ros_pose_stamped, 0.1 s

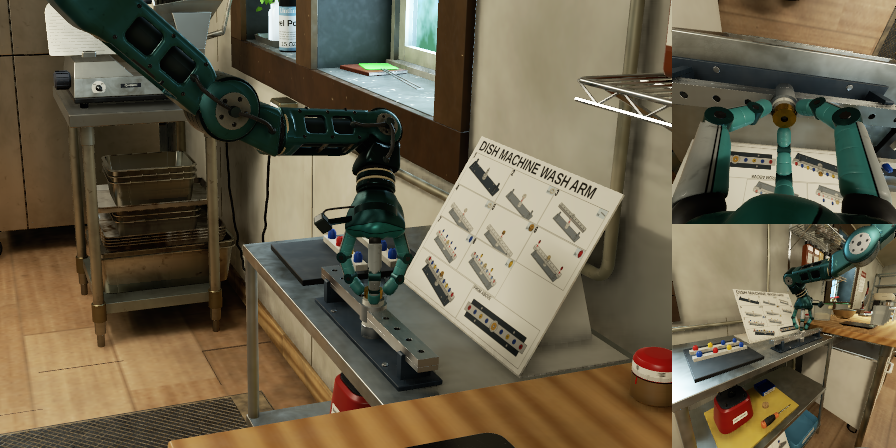R 544 -90 86, 1 0 -100, 56 83 1, 34, tips 0 -26 153, 22 13 152, -22 13 152. Base. Camera -250 -1240 621, 51 81 -29, 85 -53 1
pose: {position: {x: 0.5439, y: -0.0901, z: 0.0864}, orientation: {x: 0.292, y: 0.956, z: 0.003, w: 0.004}}
gripper: {position: 0.0344}
thumb: {thumb_x: 0.0000, thumb_y: -0.0256, thumb_z: 0.1527}
index: {index_x: 0.0219, index_y: 0.0127, index_z: 0.1524}
middle: {middle_x: -0.0222, middle_y: 0.0128, middle_z: 0.1521}
base: {forward: 0.0000, left: 0.0000, turn_left: 0.000}

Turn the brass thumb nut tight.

pose: {position: {x: 0.5429, y: -0.0897, z: 0.0853}, orientation: {x: 0.060, y: 0.998, z: 0.001, w: -0.003}}
gripper: {position: 0.0348}
index: {index_x: 0.0221, index_y: 0.0125, index_z: 0.1524}
middle: {middle_x: -0.0228, middle_y: 0.0129, middle_z: 0.1520}
base: {forward: 0.0002, left: 0.0000, turn_left: 0.000}
